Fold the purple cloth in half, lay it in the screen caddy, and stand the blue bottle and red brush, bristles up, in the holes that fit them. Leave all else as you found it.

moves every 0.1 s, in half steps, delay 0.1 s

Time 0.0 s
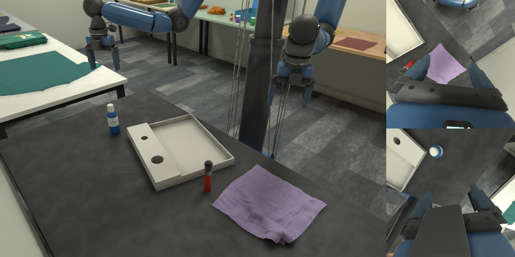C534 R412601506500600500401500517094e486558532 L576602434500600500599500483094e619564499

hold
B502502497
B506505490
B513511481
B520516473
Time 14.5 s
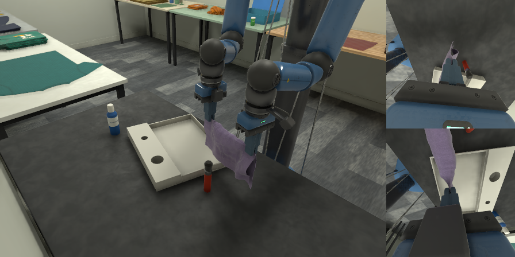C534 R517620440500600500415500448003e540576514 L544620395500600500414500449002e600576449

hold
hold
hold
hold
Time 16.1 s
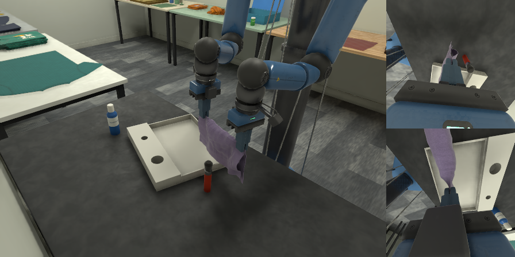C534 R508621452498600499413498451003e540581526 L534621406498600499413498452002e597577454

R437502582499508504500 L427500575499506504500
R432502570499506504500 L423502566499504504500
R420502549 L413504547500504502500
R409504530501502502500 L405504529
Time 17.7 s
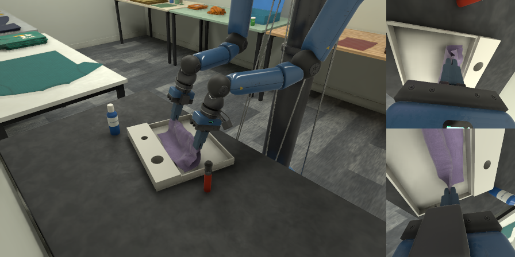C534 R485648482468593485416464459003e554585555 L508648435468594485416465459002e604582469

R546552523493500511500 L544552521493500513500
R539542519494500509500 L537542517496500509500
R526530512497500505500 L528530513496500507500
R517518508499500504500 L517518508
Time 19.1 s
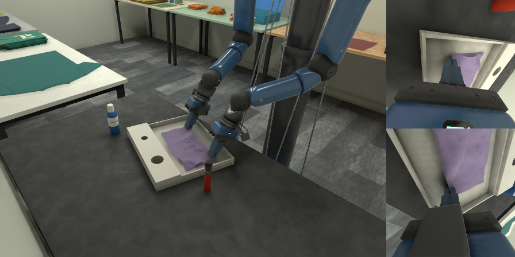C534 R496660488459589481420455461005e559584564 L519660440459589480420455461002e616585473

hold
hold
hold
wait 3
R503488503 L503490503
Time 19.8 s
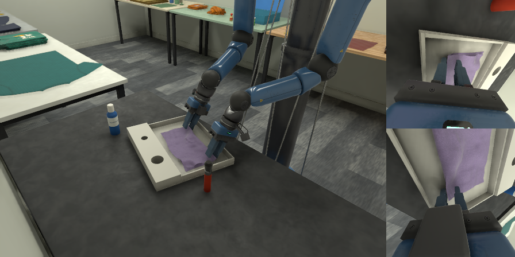C534 R496660487459589480420455461021e559584564 L519660440459589480420455461022e616584473

R507474504 L507476504
R507458504498502500500 L512458501
R505450505496506499540 L518446494500500500540
R488456505492514498540 L522444476500500500540
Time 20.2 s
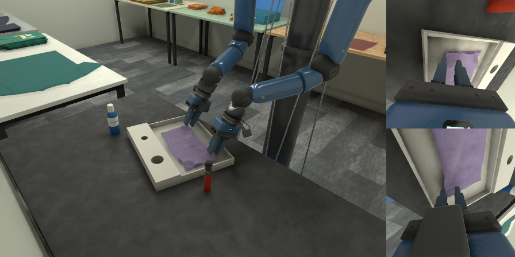C534 R497653488459589480419455462022e561584568 L521653440459589480420455461022e621585474

R468470503489522495540 L525446455500500500540
R455482500487530495540 L530452433500500500540
R448488496485534494539 L532454419500500500540
R445490497483534494500 L531456415500500500540
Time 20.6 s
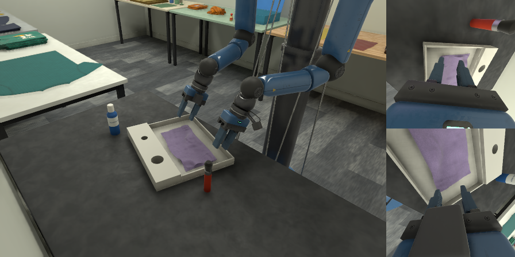C534 R490647489458589480413455482062e561584564 L527642429459589481420455461047e624585474

R443490497483534494500 L530456417500500500539
R445490499485534494500 L531458421
R445490499485532494500 L530460427
R447490500483532494500 L522468444
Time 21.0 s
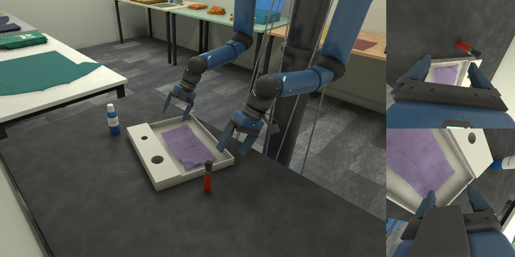C534 R477645488457588480410459511080e557585557 L534632411459589481420455461094e621585470

R445490497483534494500 L515482464
R445490497485534494500 L506492483
R445490499485534494500
R447490500483534494500
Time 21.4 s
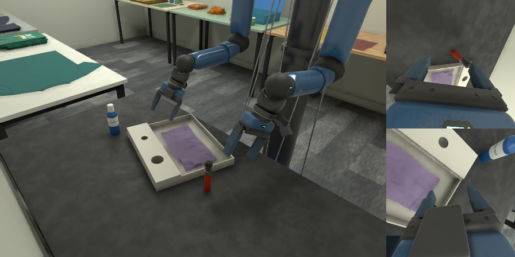C534 R465643488456588479414466538080e551585551 L537629404459589481420455461094e620585468

R447490500483534494500
R447490500485532494500
R445490497485532494500
R445488497483534494500
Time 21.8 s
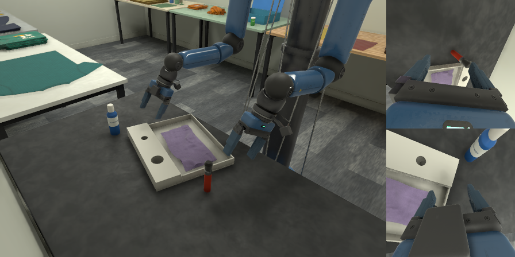C534 R453641488455587480426476563080e543585546 L537629404459589481420455461094e620585469

R445488499483534494500
R447490500485534494500
R447492498485532494500
R449490500485532494500
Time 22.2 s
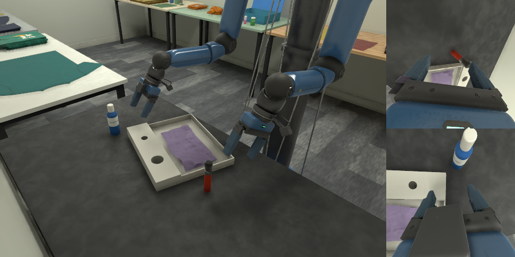C534 R441639488454587481444489582080e534583541 L537629404459589481420455461094e620585469

R453490499485530494500
R463492499489522495500 L500498500
R476494498492514498500
R490498500
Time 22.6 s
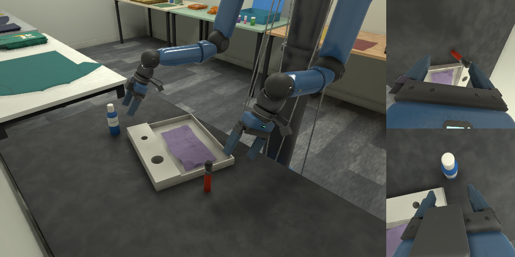C534 R432638487454587481461499592080e527581538 L536629404459589481420455461094e620585469

hold
hold
hold
hold
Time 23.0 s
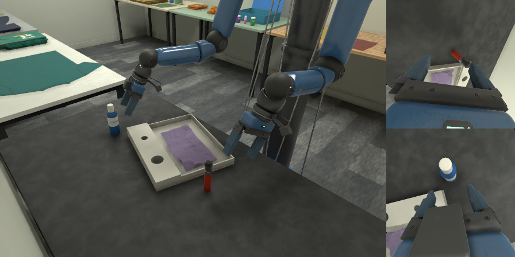C534 R431637487453586481462500593080e527581538 L537629404459589481420455461094e620585468

hold
hold
R500498500 L500500500
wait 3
R487506495
R474516490
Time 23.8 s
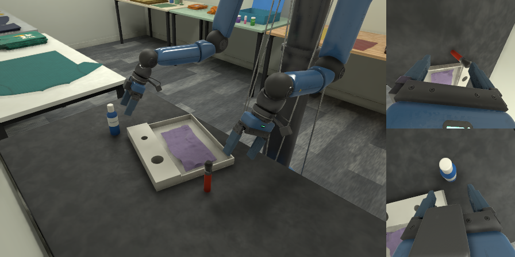C534 R430638487453586481462500593080e526580538 L536629404459589481420455461094e620585468

R459524484
R447530481500500498500 L498500500
R447530479
R455528481500500500460
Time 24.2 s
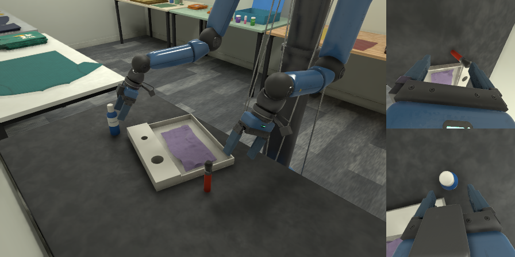C534 R421643484454587481462500593080e514575532 L536629404459589481420455461094e620585468

R470520487500500500460
R485508494500500500460
R494502499
R500500500500500500468
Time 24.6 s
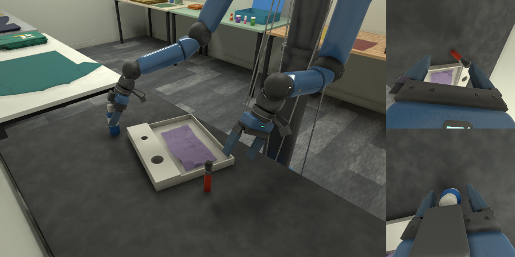C534 R415647481454587481462500593062e508570529 L536629404459589481420455461094e619585468

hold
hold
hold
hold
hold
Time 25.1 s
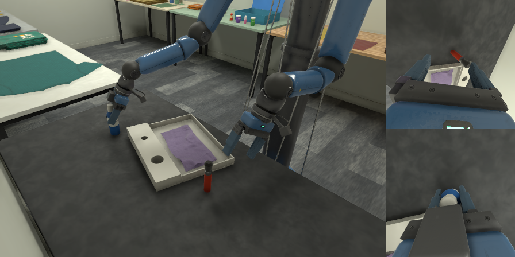C534 R415647481454587481462500593042e508570528 L536629404459589481420455461094e620585468

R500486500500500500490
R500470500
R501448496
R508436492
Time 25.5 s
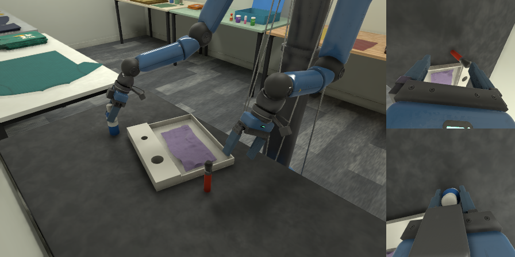C534 R415641481454587481462500593043e510572529 L536629404459589481420455461094e620585468

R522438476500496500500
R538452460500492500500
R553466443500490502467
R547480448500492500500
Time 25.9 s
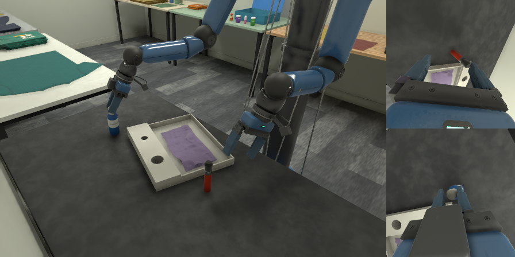C534 R422630473455587479458500591026e516574529 L536629404459589481420455461094e620585468

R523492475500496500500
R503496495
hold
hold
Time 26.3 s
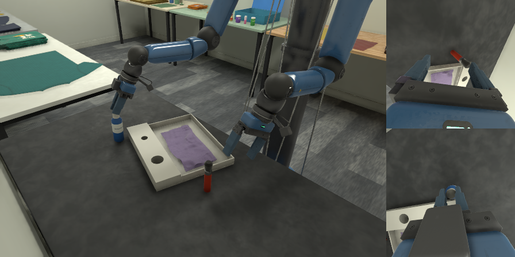C534 R425629469455587478456500590024e517575528 L536629404459589481420455461094e619585468

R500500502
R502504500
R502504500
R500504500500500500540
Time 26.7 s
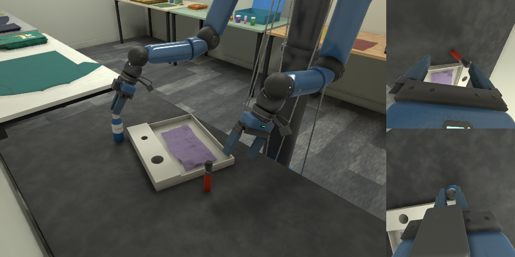C534 R425630469455587478456500590024e517575528 L536629404459589481420455461094e619585468

R500506500500500500540
R502506500500500500540
R500502500500500500533
R500498500
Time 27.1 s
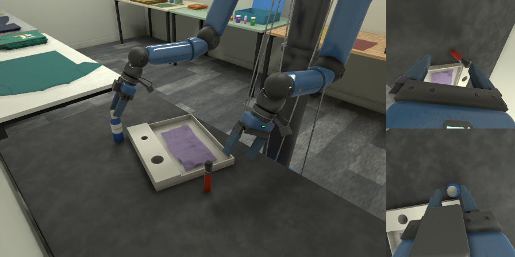C534 R425631469455587478456500590062e517575528 L536629404459589481420455461094e620585468

hold
hold
hold
hold
hold
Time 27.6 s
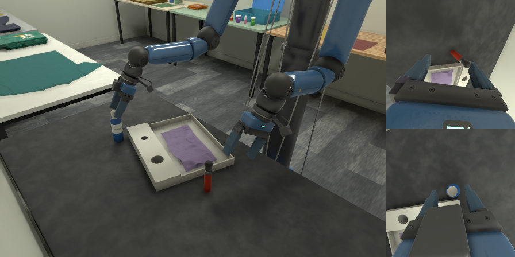C534 R425630469455587478456500590066e517575528 L536629404459589481420455461094e620585468

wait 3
R500498498
hold
R500500500
hold
hold
R496510499
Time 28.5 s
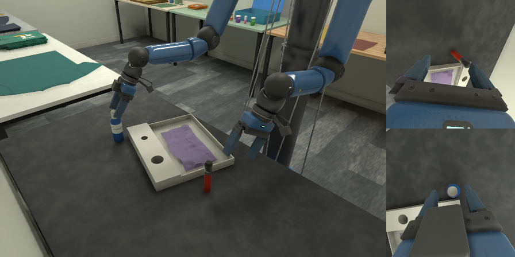C534 R425630469455587478456500590066e517575528 L536629404459589481420455461094e620585468

R490524498
R486536499
R484548498
R490550500
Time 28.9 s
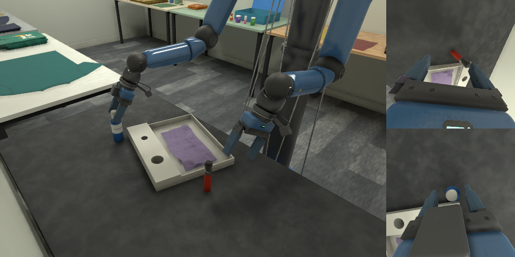C534 R423638469455587478456500590066e514573526 L536629404459589481420455461094e620585468

R496546501500500498466
R500536500
R500524500
R502514500
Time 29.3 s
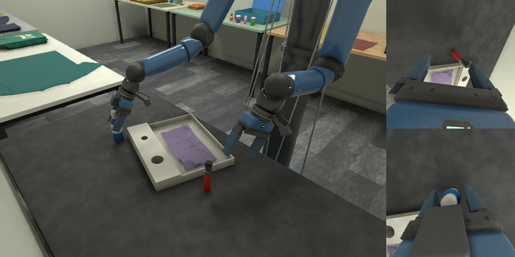C534 R422647469456587479456500590066e511570524 L536629404459589481420455461094e620585468

hold
hold
hold
hold
hold
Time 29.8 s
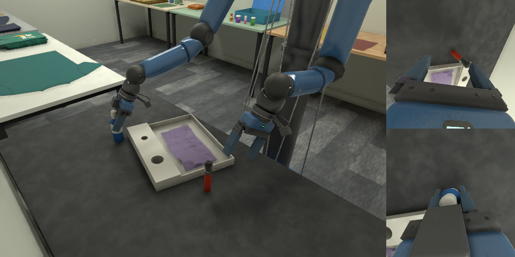C534 R422647469456587479456500590043e511570524 L536629404459589481420455461094e620585468

R500486500
R500470500
R502448499
R508434494500498500500
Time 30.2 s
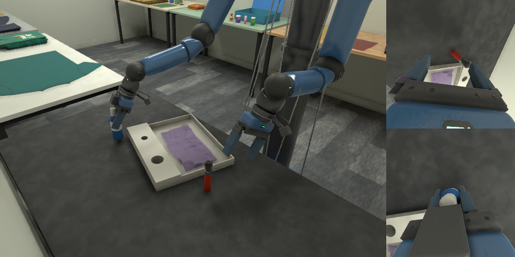C534 R422641468456587479456500590043e513572525 L536629404459589481420455461094e620585468

R521436480498496501500
R537448466500494502500
R553462449500490500500
R564470437500488500500
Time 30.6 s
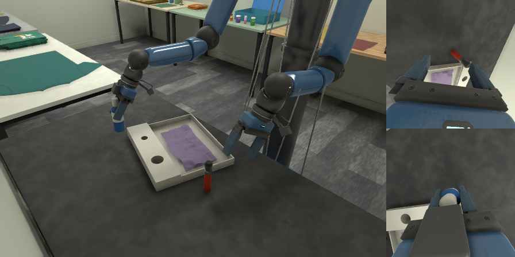C534 R430629461456587476452500588043e518574525 L536629404459589481420455461094e620585468

R567478434500488500500
R568480432500488500500
R569490434500488500500
R569500434498486500500
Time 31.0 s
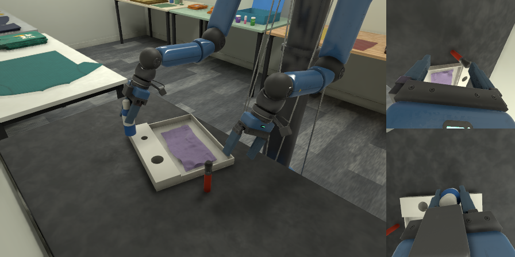C534 R445626446458587472444499583043e523575521 L536629404459589481420455461094e619585468

R569512434498486500500
R567518434500488500500
R565520435500488500500
R561518441498488500500
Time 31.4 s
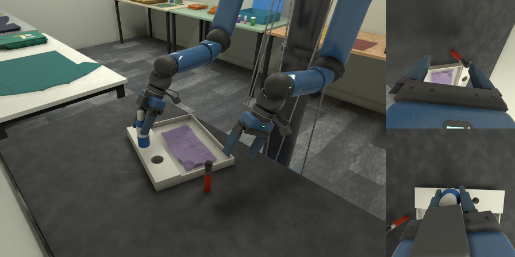C534 R459630431461587468436500577043e527574516 L536629404459589481420455461094e619585468

R548514456498492500500
R529508474500494500500
R513502489
hold
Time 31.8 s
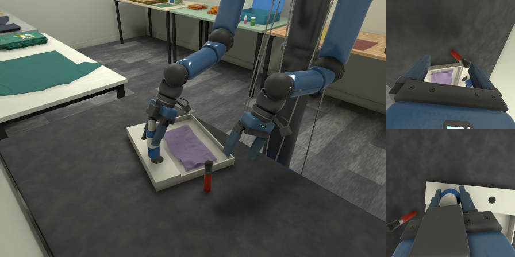C534 R467632424463586466432500574043e529573513 L536629404459589481420455461094e620585468

hold
hold
R507502504
R511506505
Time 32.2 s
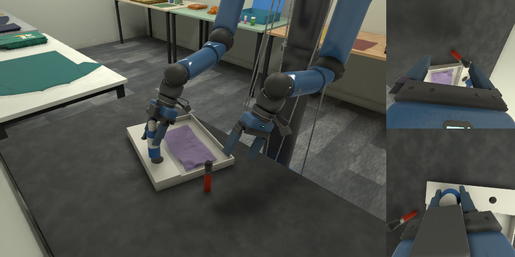C534 R467632425463587466433500574043e529573513 L536629404459589481420455461094e619585468

R509510504
R503512503
R500516502
R500516500
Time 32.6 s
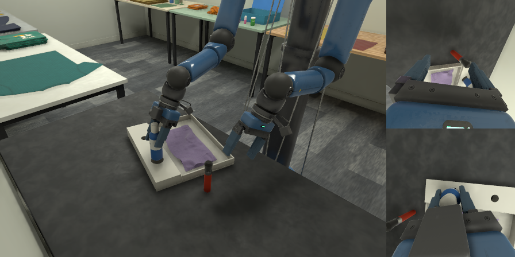C534 R468635425463586466433500574043e530574514 L536629404459589481420455461094e620585468

R500520500
R500526500
R500530502
R502530500
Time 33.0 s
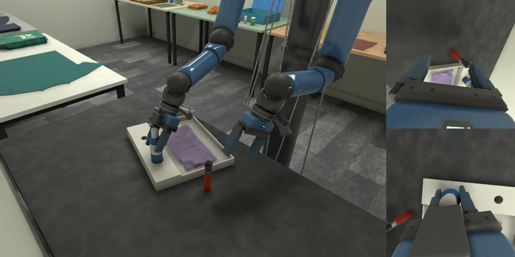C534 R468641425463587466432500574043e529573513 L536629404459589481420455461094e620585468

R502528500
R502522500
R500512502
hold
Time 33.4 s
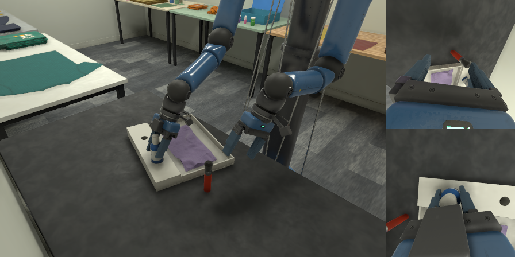C534 R468646425463586466432500574043e528572511 L536629404459589481420455461094e620585468

R501502502
hold
R501502502500500500531
hold
hold
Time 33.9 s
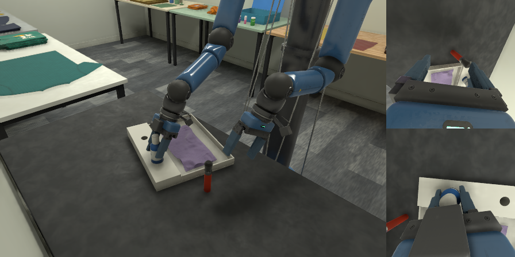C534 R468646425463586466432500574043e529572512 L536629404459589481420455461094e620585468

hold
hold
hold
hold
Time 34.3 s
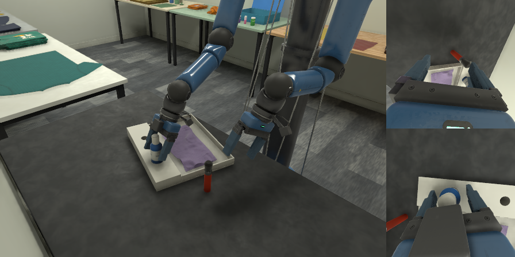C534 R468646425463586466433500574074e528572512 L536629404459589481420455461094e620585468

hold
hold
R500500500
R505496503 L509498498
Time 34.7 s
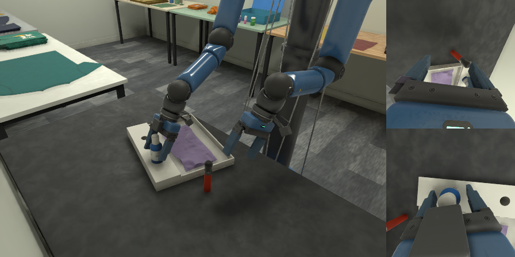C534 R468646425463586466433500574074e528572512 L536629404459589481420455461094e620585468

R514488511 L522496495
R527476525 L543494492
R543462537 L567490485
R560462535498494501486 L585486481
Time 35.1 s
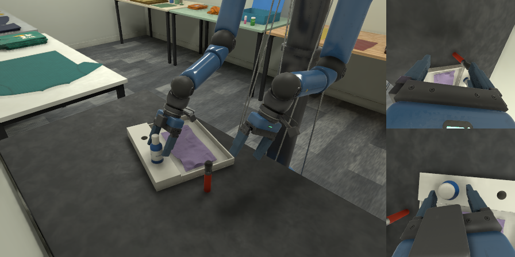C534 R474641430463586466433500574074e534577520 L545628402459589481420455461094e624585471

R570470517497486503500 L591486479
R578484490495480503500 L592488477
R585498465493472504500 L588490476
R588506451490466506500 L573490480
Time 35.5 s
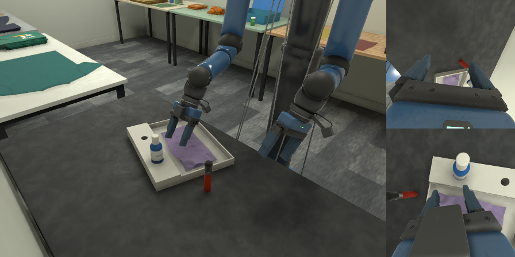C534 R491637429466584457422501563060e542581527 L565625397459589481420454461094e628585476

R591510446490464506500 L550494487
R590510450490464506500 L529496492
R585506453490466506500 L513498499
R571506461491472504500
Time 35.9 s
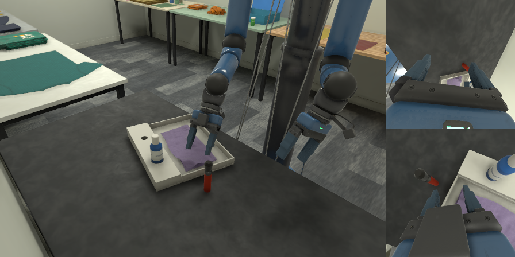C534 R510639417475579444408500540060e545582527 L573624395459589481420455461094e629585478

R550504471493480502500 L500500500
R528502484498488501500
R512500495
hold
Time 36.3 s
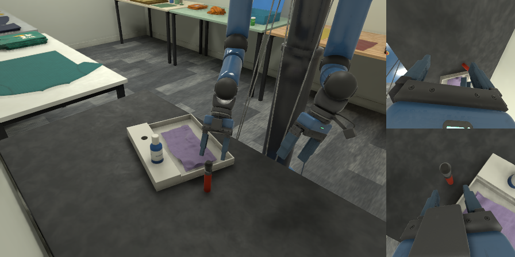C534 R518640413480577439405499531060e546581526 L573624395459589481420455461094e629585478

hold
hold
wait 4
R497506487
R494516474498500500500
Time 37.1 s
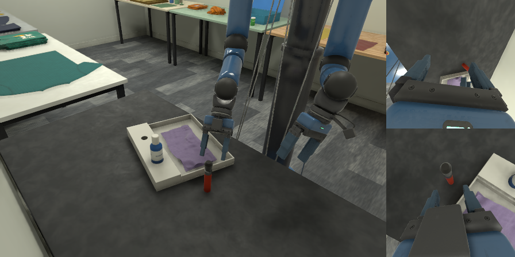C534 R517640412480577439405500531060e546581525 L573624395459589481420455461094e629585478

R488524462 L500500498
R486532454 L500500498
R487532452
R487526460500498500460
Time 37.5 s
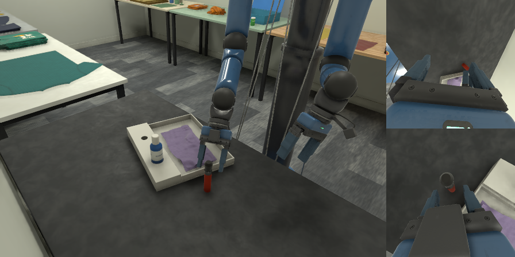C534 R515647403480576439405500531060e543576512 L573624394459589481420455461094e629585478

R492516473500500500460
R495508486500500500460
R499504496500500500460
R500500500500500500462
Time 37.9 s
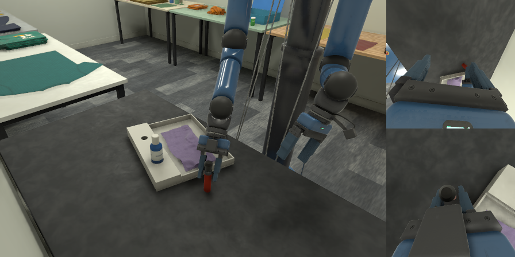C534 R513650399480576438405500530027e541572506 L573624394459589481420455461094e629585478

hold
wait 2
R500500500
hold
hold
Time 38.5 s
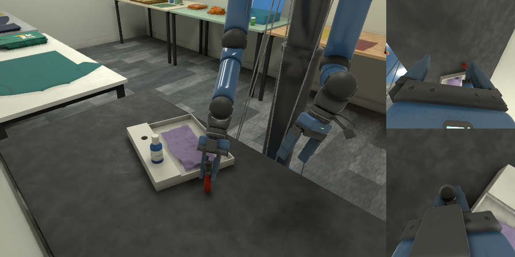C534 R513650399481576438405500530026e541572506 L573624395459589481420455461094e629585478

R500486500
R500468500
R497446503
R490432514500502500500
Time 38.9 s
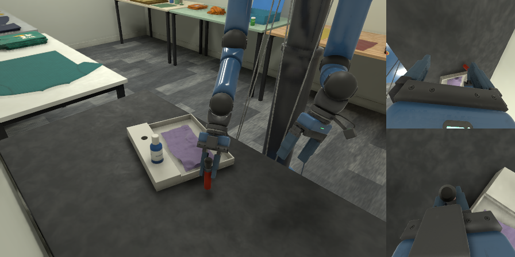C534 R513643399481576439405500530026e542574509 L573624394459589481420455461094e629585478

R474438533500508500500
R456452553500514500500
R444468571500516500500
R435478583500518500500
